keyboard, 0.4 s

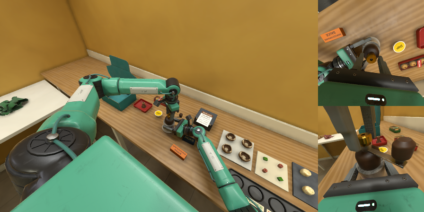R 61 630 480, -79 25 56, 58 0 82, 73. L 65 549 476, 0 100 0, -36 0 93, 43. Base. Head 37 44. Camera 688, 0 70 71, 100 0 0

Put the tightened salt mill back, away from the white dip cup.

R> x8 L> r9 z6
